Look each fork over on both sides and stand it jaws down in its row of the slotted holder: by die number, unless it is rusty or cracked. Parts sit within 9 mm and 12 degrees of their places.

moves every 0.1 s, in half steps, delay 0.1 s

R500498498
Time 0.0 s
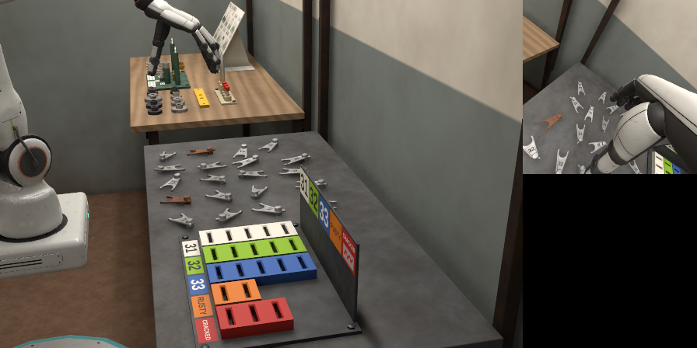C523 R444590664500600500597500522136t521485675i530648677m506649678r482650673l460647646e350532570

Ri499500500m500498500
Ri497500500m500473498r500485502l500497502
Ri494500500m501437479r501441491l502469509
Ri493500499m502422446r502416458l509424494
Rm503443439r503428424l511413455
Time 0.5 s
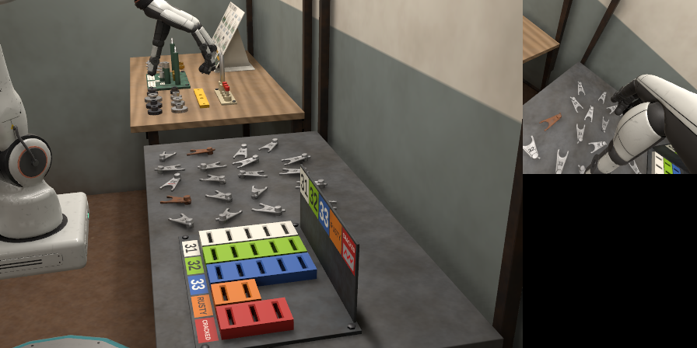C523 R444590664500600500597500522119t521485675i525648677m506602667r483610671l461628653e350532570

Rm502476455r501466433l506444432
Rm501495482r501493464l502483451
Rm500498491r501500491l501500480
Ri499501500m500500494r501500497l501501493
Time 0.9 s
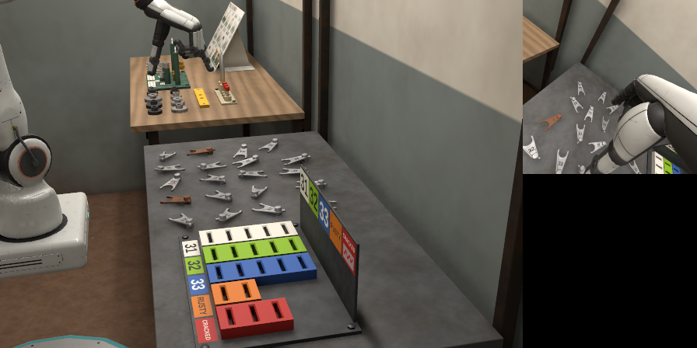C523 R444590664500600500597500522097t521484675i522643678m509562611r485557596l469554591e350532570

R501510496502502500500t500506501i499496500m500500495l501501494
R503528495502506500500t500511501i500490500
R507548493504516499500t500513501i500488500
R510566488509530496500t500513500i500489500
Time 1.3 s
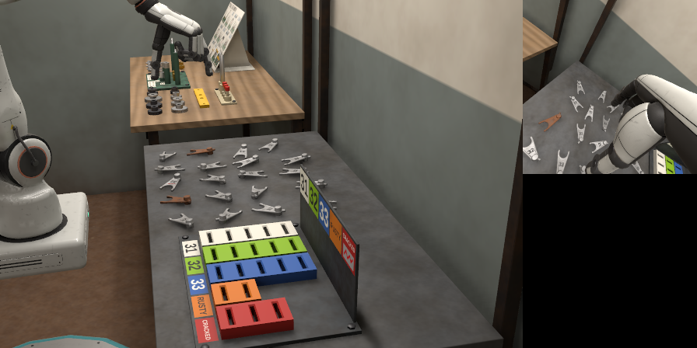C523 R445594664501600501598499519085t522493676i521635678m508562606r486557594l470555585e349532570

R509576486513542493500t500513500i500488500
R507580486515546493500t500513500i500488500
R509584486515548495500t500513500i500489500
R509586486513548495500t500512500i500488496
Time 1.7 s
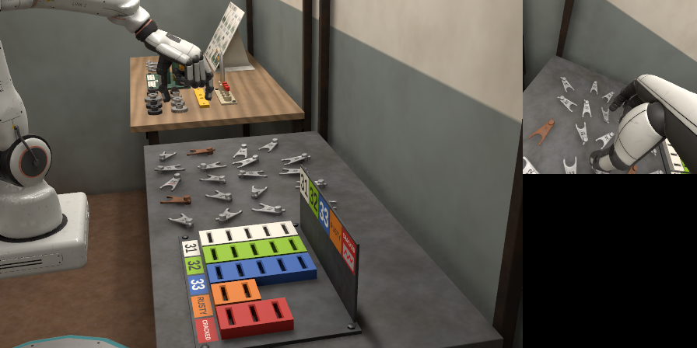C523 R447611661506599510599495488061t522509677i521621678m508562606r486557594l470555585e350532570

R509586486513550493500t500510499i500488490
R510588488515550493500t500509494i501488482
R510592488515552493500t500510487i500496491
R510590490515552495500t501509484i501497491
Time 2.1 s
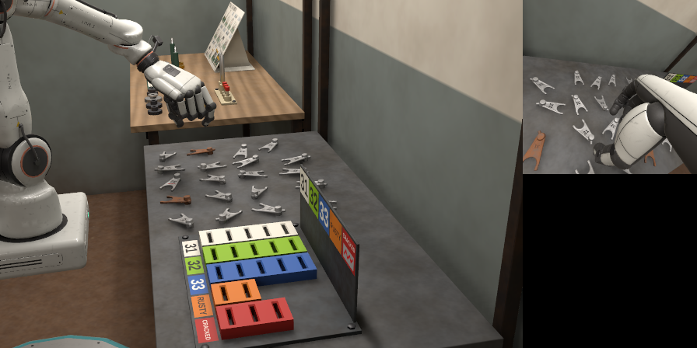C523 R450630659515597517587495452039t522522673i522604664m508562606r486557594l470555585e356531578

R511590494515550495500t500503491i501498495
R511592496513546495500t501504491i501498497
R510578498509534496500t501505494i501497497
R508556500505518497500t503502495i500500499
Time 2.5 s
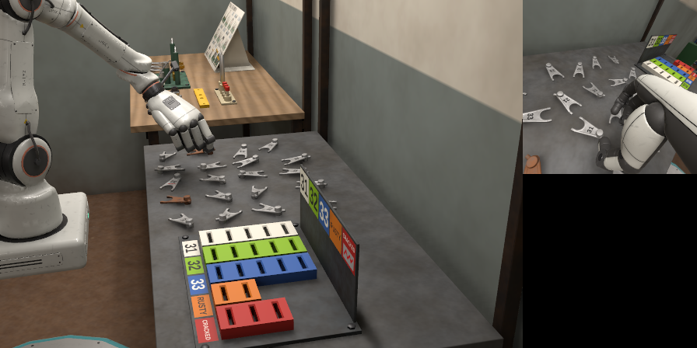C523 R453650659526594520564499424030t523530659i523602659m508562606r486557594l470555585e365533593

R504530499
R502510498t500498500
Rt498500500
Rt498500500
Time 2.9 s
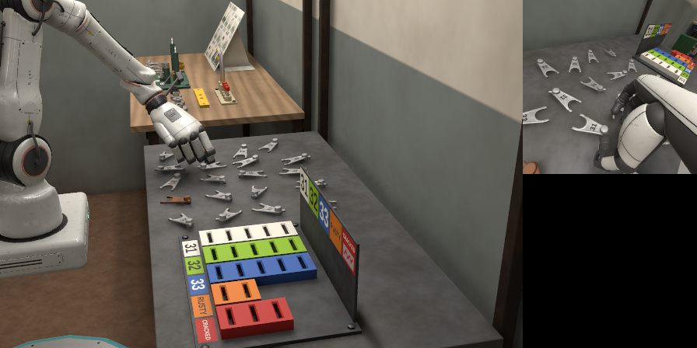C523 R454656659528594520561499420029t524531655i523602657m508562606r486557594l470555585e369535600

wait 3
R500496498
hold
hold
R500500498i500499499
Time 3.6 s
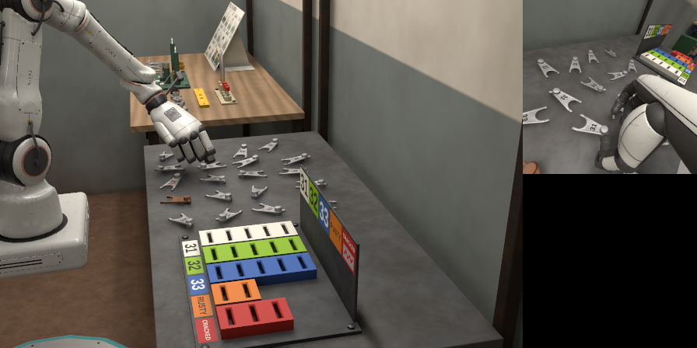C523 R454656659528594520561499421029t523531655i523602657m508562606r486557594l470555585e369534599

R500508502t501505499i501495499
R503516505
R506522509i501495500
R508526509i500499500
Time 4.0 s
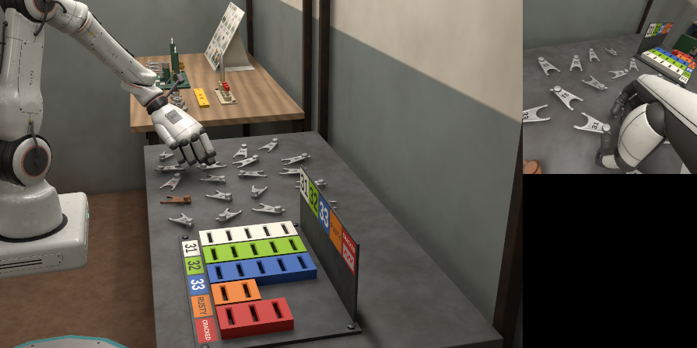C523 R454659660528594520561499421023t524535655i524598656m508562606r486557594l470555585e370535601

R509526506t500504499i500497499m500500499r500501499l500501499
R509522504t500501500i500498500m501500500r500501500l500501500
R504510501t500502500i500497499m500500499r500500499
Rt500506499i501493498m500500496r500500496l501500497
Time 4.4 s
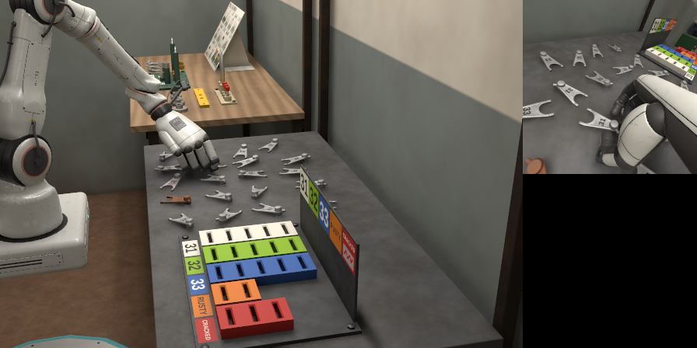C523 R456664662528594520561499421019t524538654i524595656m509562605r486557593l469556584e373537606

Rt500501500i500499500m499500500r500500501l501499500
Ri500502501m500500502
Rt500497501m500500503r500500503
R500502500l500500501
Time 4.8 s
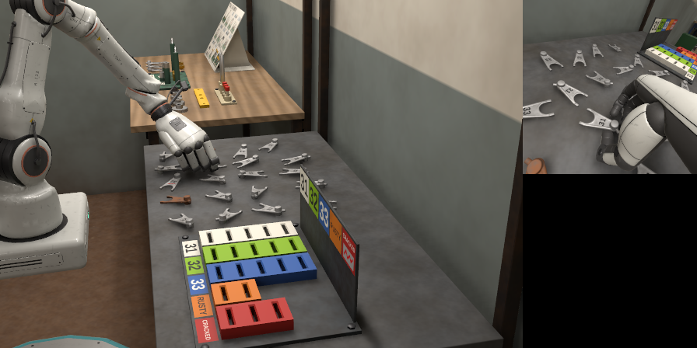C523 R456664662528594520561499421017t524540654i524594656m509562605r486557594l470555584e373537606

R500504500
R500506498
R500506498
R500506498
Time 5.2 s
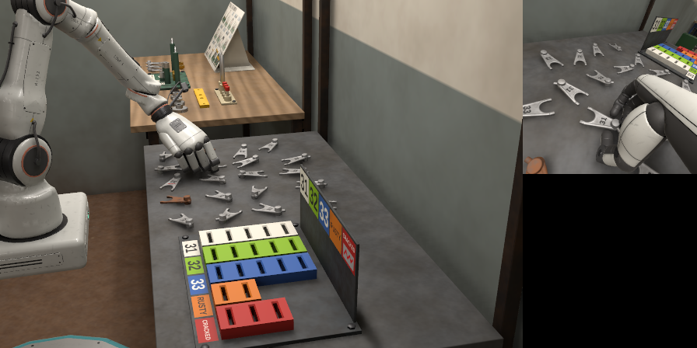C523 R456665662528594520561499421018t524538655i524595656m509562605r486557594l470555585e374537607

R500498498
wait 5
R500498498
R500496498
hold
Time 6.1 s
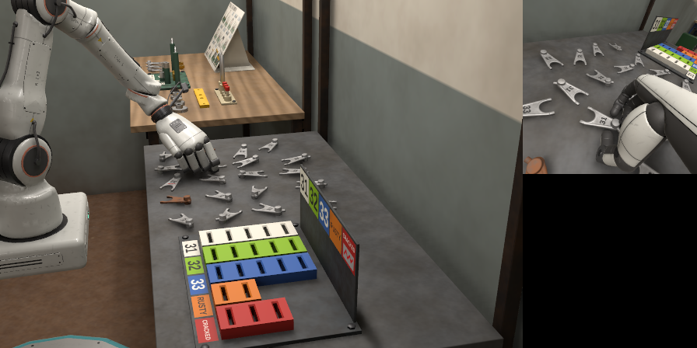C523 R456665662528594520561499421018t524539654i524595656m509562605r486557594l470555585e374538607

hold
hold
R500502498t500506500i500495500
R498504498
Ri500495500
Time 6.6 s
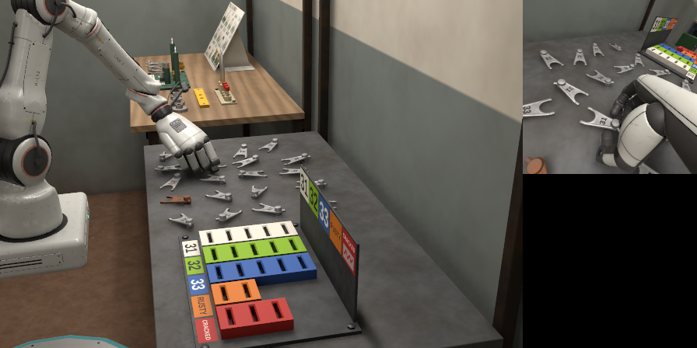C523 R457665662528594520561499421017t524539655i524594657m509562605r486557594l470555585e374538607

Ri500495500
Ri501495500
Rt500501500i501495500
Rt500502500i500499500
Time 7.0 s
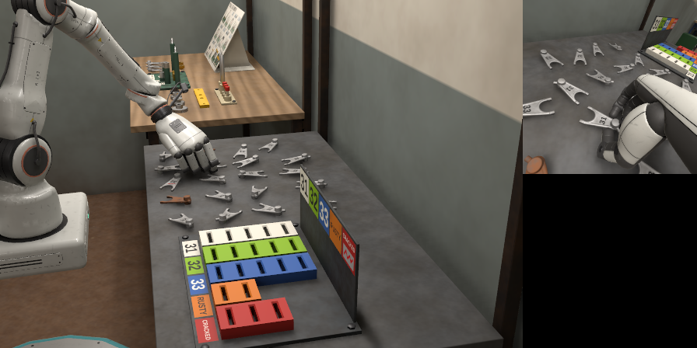C523 R456665662528594520561499421009t524545654i525588657m509562605r486557594l470555585e374538607

Rt500500499i500498499r500500499
Rt501504498i501495497m500500497r500501496l500501497
Rt501508496i502490495m500500495r500500496l501501496
Rt501508497i501492496r500500496
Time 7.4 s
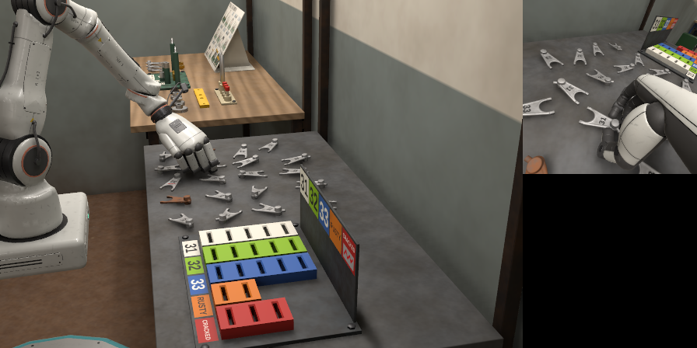C523 R456666662528594520561499421008t525545654i525587656m509562605r486557593l470555584e374538607

Rt500505499i500495499m500500495r500500496l501501496
Rt500504500i500497500m500500496r500500496
Rt500504499m500500496r500501496l501501497
R500500498500500502500m500500496r500501496l500501497
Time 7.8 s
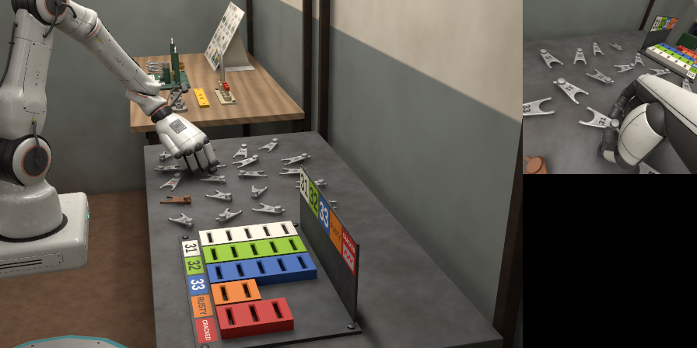C523 R456666662528594520561499421007t525545654i525585656m509562598r486557587l470557579e374538607

R501498496i501496498m500500496r500501496l500501497
R500494492502502502500i501495498m500500496r499501496l500501497
R500486488505504503500m500500496r499501496l500501497
R501480485509506502500i500496498m500501497l500501497
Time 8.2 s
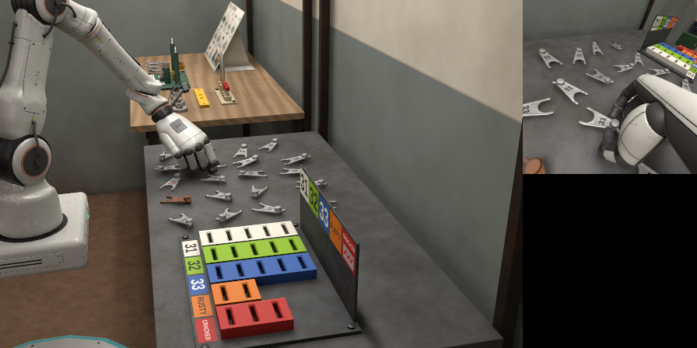C523 R456665661527594521560500420007t524545654i525586656m509562593r486558583l469558575e374537606

R503478483511510504500m500501497r500502498
R504480479514514507500i501496498m500502498
R507474474518516509500t501505499i501495498r500502499
R508470470522520510500t501506498i501494497
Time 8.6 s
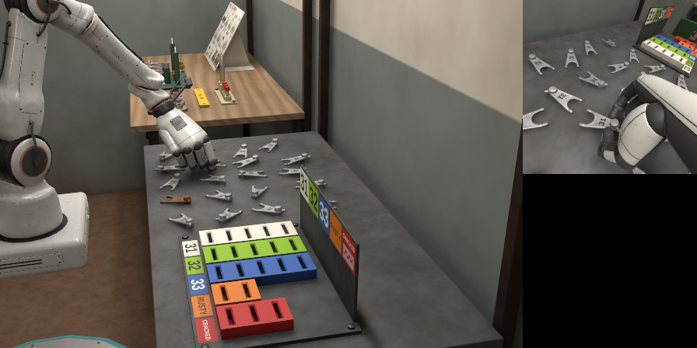C523 R457661658525593526554509416007t524545654i525586656m509563589r486560580l469559572e372535601

R515462462531528514500t501507497i501493496
R524456458538534517500t501508497i502492496
R531454453542538518500t501510496i502491496
R531458453542538518500i502490496
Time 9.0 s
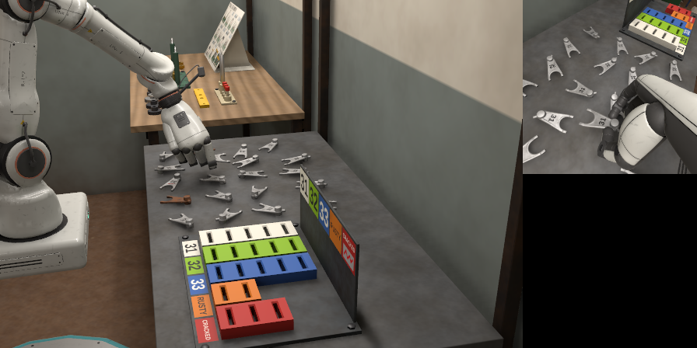C523 R460654652523588542534533412007t525546654i525585656m509564589r486561580l469559572e368533590

R533462449540536518500t501511496i501489496
R532466447541536520500
R530470445541536520500
R524476444540534518500
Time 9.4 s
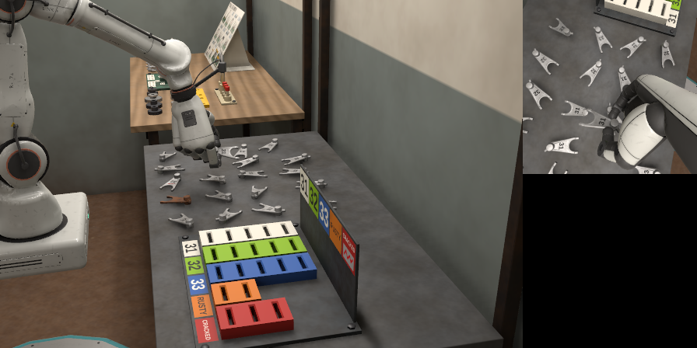C523 R468645642527574561503563422007t525546654i525585656m509564589r486561580l469559572e364532583

R520480445542534518500
R520482445542536518500
R518484449544536516500
R517484454544534516500
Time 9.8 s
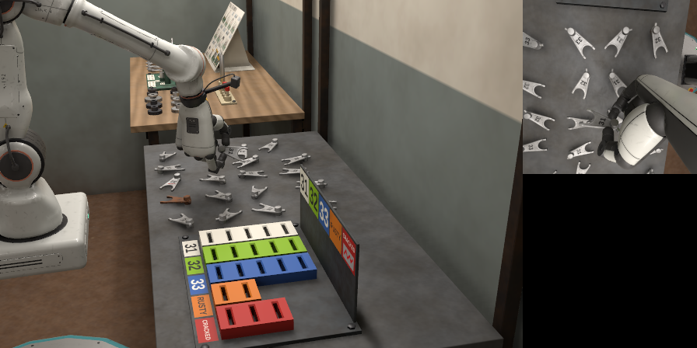C523 R473639631536557574475582449007t525546654i525585656m509564589r486561580l469559572e363531580

R518482456545534513500
R518480458545536511500
R518478456545536511500
R520476455547536509500
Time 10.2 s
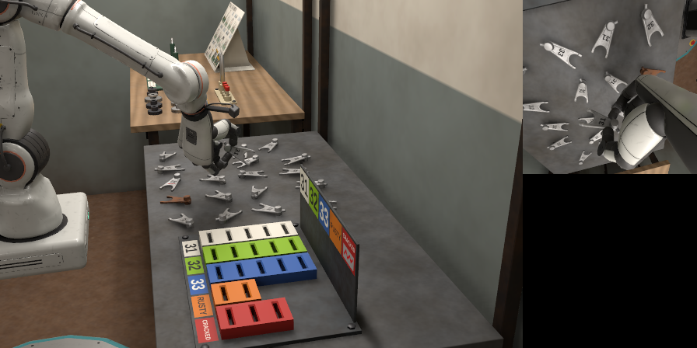C523 R478635621552535578457589488007t525546654i525585656m509564589r486561580l469559572e364532579

R522476455546536507500
R522476455545536509500
R523474453545536509500
R521476453547536509500
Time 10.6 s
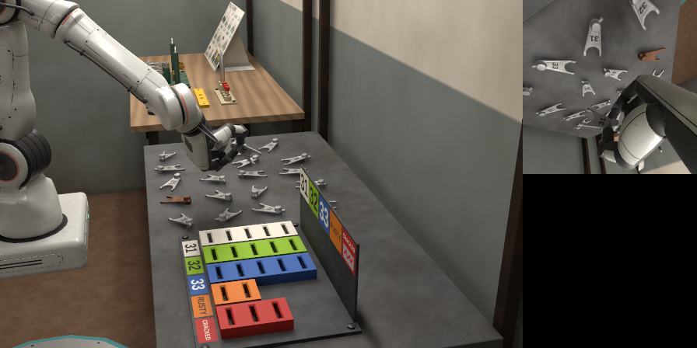C523 R484628611571514569453582532007t525546654i525585656m509564589r486561580l469559572e367532577

R521478451547536509500
R519478451547534509500
R521478451547534511500
R519482453547532513500
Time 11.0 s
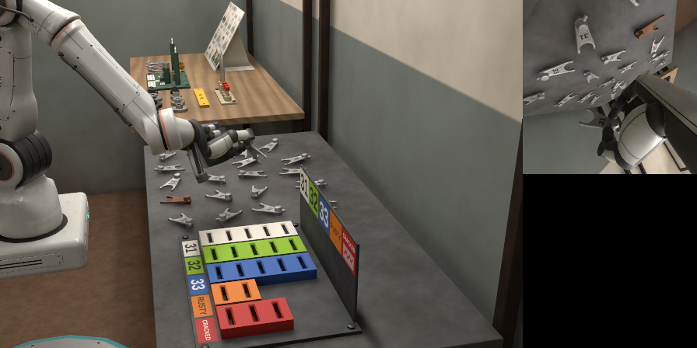C523 R490622599587499550461561569007t525546654i525585656m509564589r486561580l469559572e370532574

R517482454550528515500
R517482452552528514500
R519480451549526513500
R520480449545524509500
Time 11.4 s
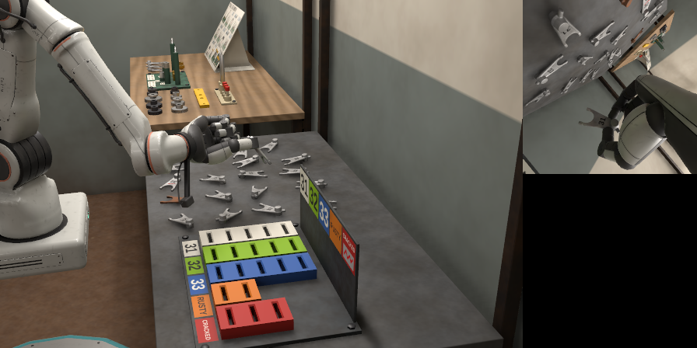C523 R494618588596495528474526593007t525546654i525585656m509564589r486561580l469559572e375534571

R515482454529520502500
R509486464516514499500
R502490481505508497500
hold
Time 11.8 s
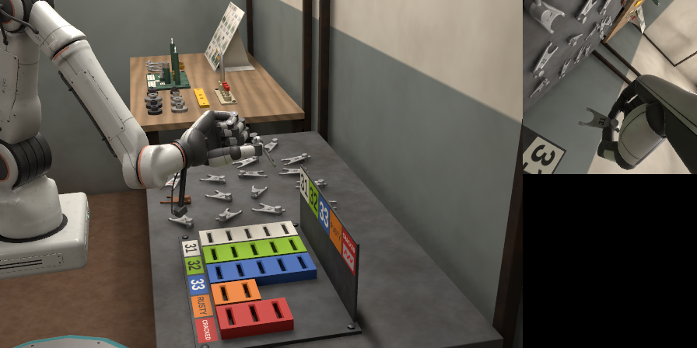C523 R498615577599495512488501599007t525546654i525585656m509564589r486561580l469559572e378535568

hold
hold
hold
hold
R498500502
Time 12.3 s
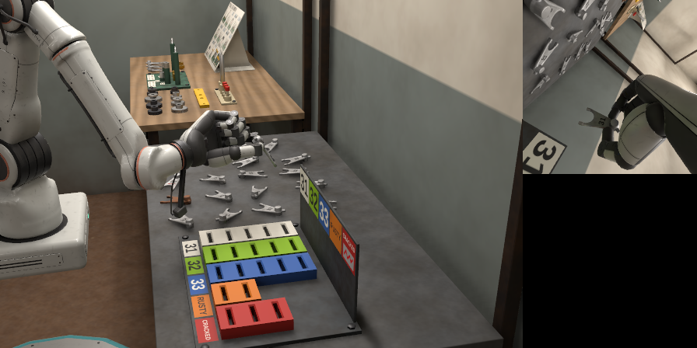C523 R498614576599494511489501599007t525546654i525585656m509564589r486561580l469559572e378534568

hold
hold
hold
R506506489499500504500
R514514477498498513500
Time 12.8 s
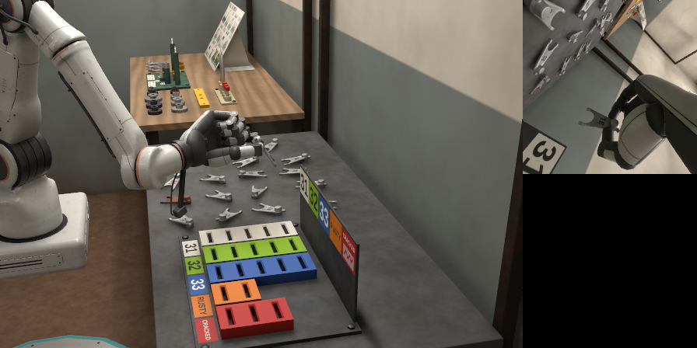C523 R498614576599494511489501599007t525546654i525585656m509564589r486561580l469559572e378534568

R525520462499496525500
R533524451495494536500
R537528440495494544500
R540534437493496548500
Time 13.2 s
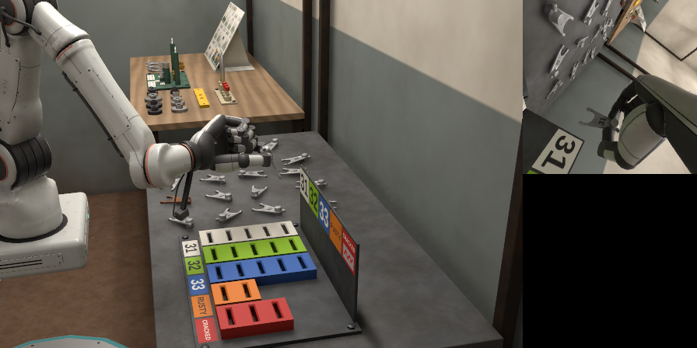C523 R503620569598511514486501599007t525546654i525585656m509564589r486561580l469559572e381536565

R538546445493496546500
R532554455494496542500
R517550472495498527500
R506538489498500513500
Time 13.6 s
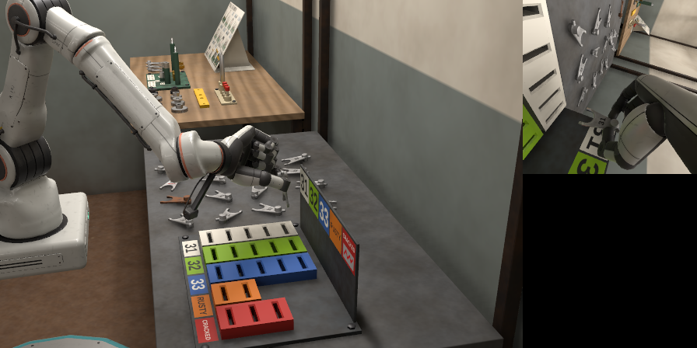C523 R511632557588544517481500598007t525546654i525585656m509564589r486561580l469559572e390540559

R498520500
R498504500
hold
hold
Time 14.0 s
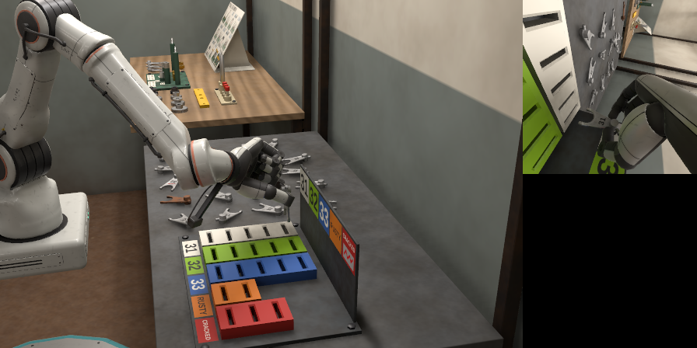C523 R512638555586549517481500598007t525546654i525585656m509564589r486561580l469559572e393542557

R496506499498500500500
R493512495496500501500
R493514495
R495510495
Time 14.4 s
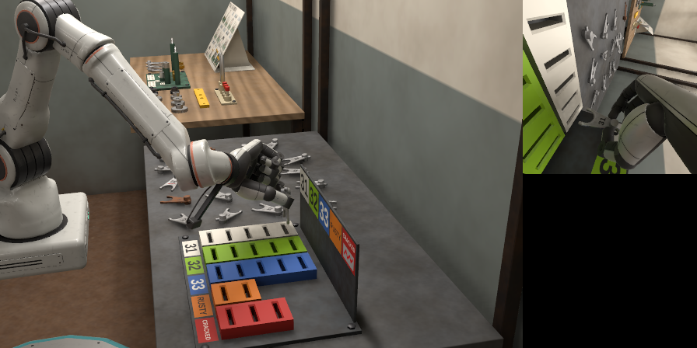C523 R511639555586549516481501598007t525546654i525585656m509564589r486561580l469559572e393542557

hold
R498500500
hold
hold
hold
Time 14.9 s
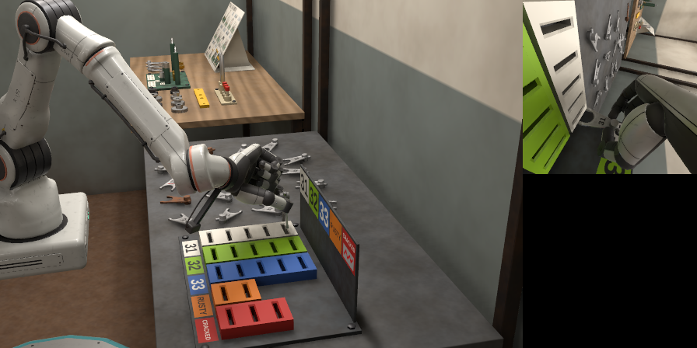C523 R511641554586549516481501598007t525546654i525585656m509564589r486561580l469559572e394543556

R496502501
R496506501500502500500
R498510500
R498510500
R498510500
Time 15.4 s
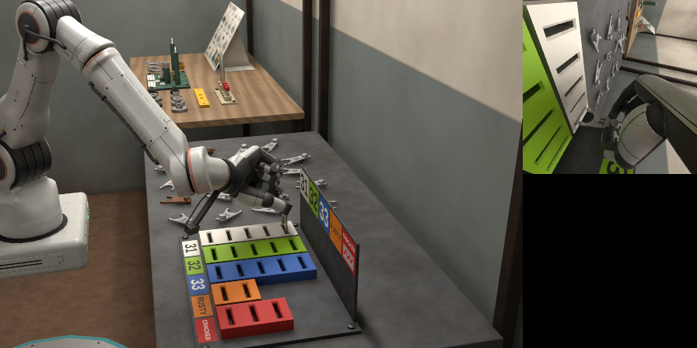C523 R511642554586549515482501598007t525546654i525585656m509564589r486561580l469559572e394543556

R498508500
R498508500
R498510500
R498510500
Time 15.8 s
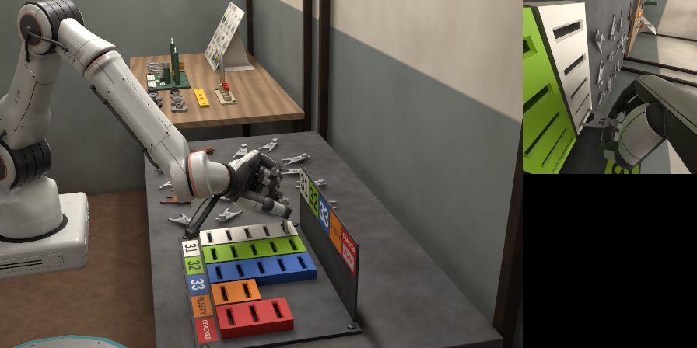C523 R511645554586549515482501598007t525546654i525585656m509564589r486561580l469559572e395544555

R498510500
R498508500
R498508500
R498506500
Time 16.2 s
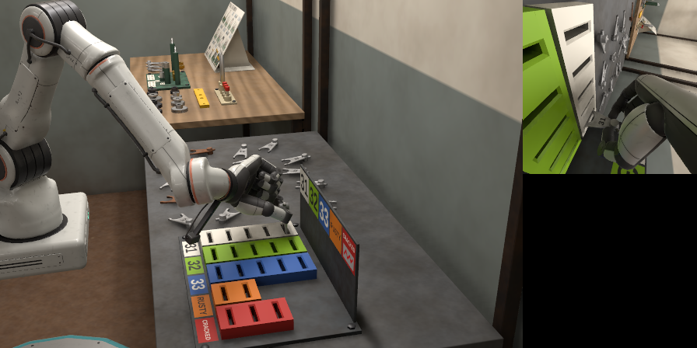C523 R511647554586549515482501598007t525546654i525585656m509564589r486561580l469559572e397545554

R498506500
hold
hold
hold
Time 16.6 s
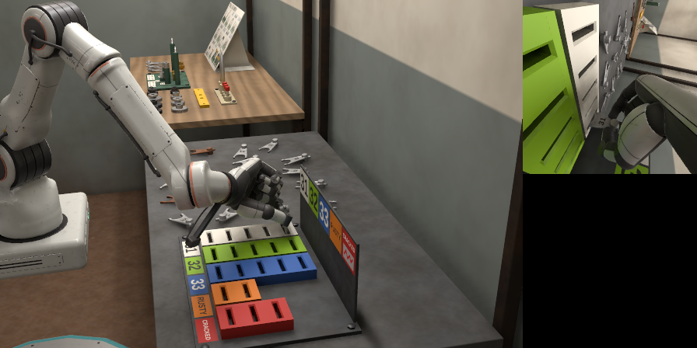C523 R511649554586549515482501598007t525546654i525585656m509564589r486561580l469559572e397545554

R498500500t500506498i501495498
Rt501500500i500499500
Rt500499500i500501500
Rt500498500i500501500
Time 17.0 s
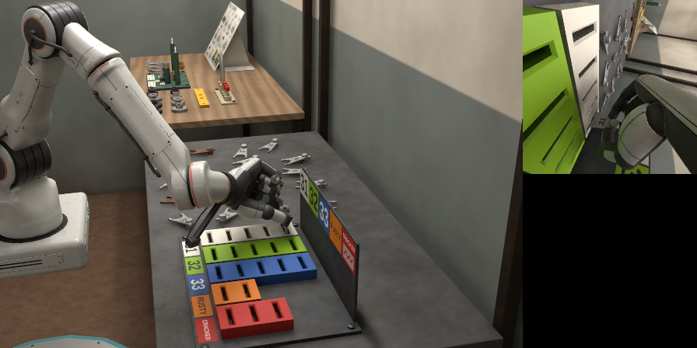C523 R511649554586549515482501598008t525545655i525586657m509564589r486561580l469559572e397545554

Rt500498499i500502499
Rt500498500i500503500
Rt500491502i499510499m500498506r500500504l501498504
R498494500t498487503i498514500m500497510r500499506l500498504
R487484498t499490501m500498512r500495507l501497508
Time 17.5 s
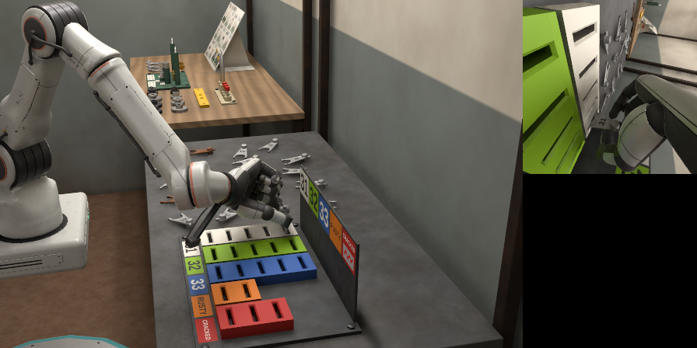C523 R511649554586549515482501598018t524539656i525593656m509563592r486560582l469558574e397545554

R473474499498498498500i499506501m500500509r500497508l501498506
R456468515489490494500m500501506r500500505l501500505
R444468536480480490500m500501504r500501505l500500504
R446480558471470485500r500500503
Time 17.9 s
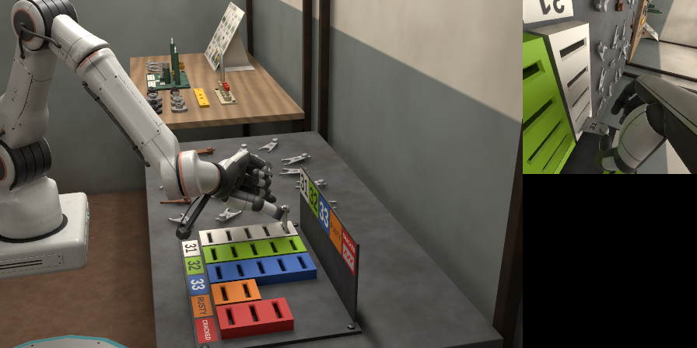C523 R504644556586548516477508597029t523531656i523602657m509562603r486558590l470556582e392542557

R455494570464462483500
R460502575462460481500r500499502l501500501
R460502577463458479500
R462500575465456478500
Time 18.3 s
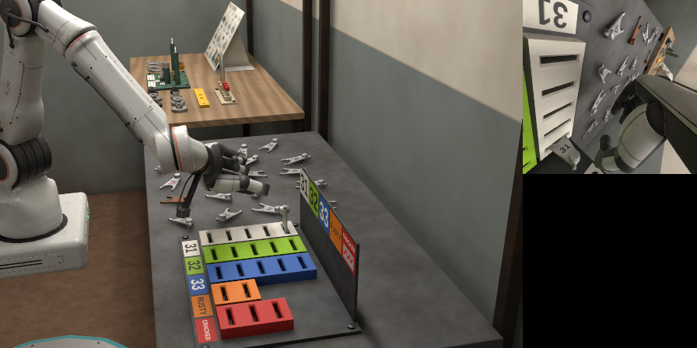C523 R494642571587541528456537582030t523531656i523602657m509562605r486557593l470556584e383536565

R464500573465456480500
R464500573465456480500
R465500570467456480500
R465500570468456482500
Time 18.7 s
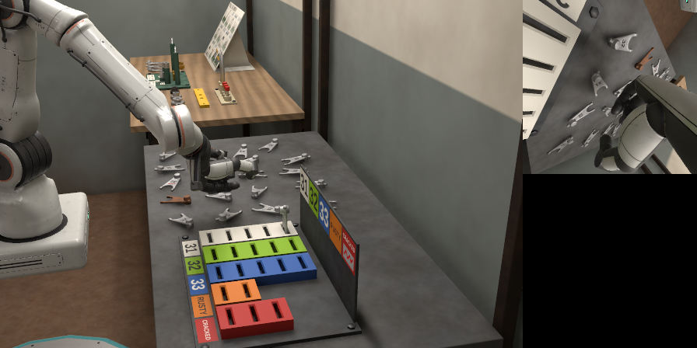C523 R486642588581537545442564551030t523531656i523602657m509562605r486557594l470556584e374533573

R465500568468458482500
R465500568467456480500
R464502566468456482500
R464500566468456482500
